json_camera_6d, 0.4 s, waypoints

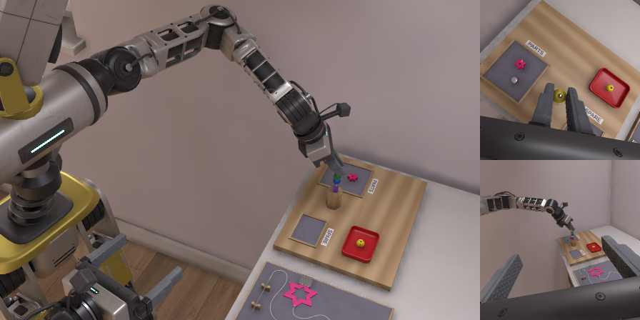R -148 156 951, 60 -48 64, 80 37 -47, 110. L 230 16 1404, 55 61 57, -1 68 -73, 18. Base. Camera 1118, 0 -73 -68
{"right": {"position": [-0.148, 0.156, 0.951], "rotation": [0.012, -0.794, -0.608, 0.803, 0.371, -0.467], "gripper": 0.110}, "left": {"position": [0.230, 0.016, 1.404], "rotation": [0.836, -0.398, -0.378, -0.007, 0.681, -0.732], "gripper": 0.018}, "base": [0.000, 0.000, 0.000]}

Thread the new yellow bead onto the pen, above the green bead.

{"right": {"position": [-0.148, 0.155, 0.951], "rotation": [0.012, -0.793, -0.609, 0.803, 0.371, -0.467], "gripper": 0.110}, "left": {"position": [0.230, 0.022, 1.409], "rotation": [0.835, -0.394, -0.384, -0.016, 0.680, -0.733], "gripper": 0.015}, "base": [0.000, 0.000, 0.000]}
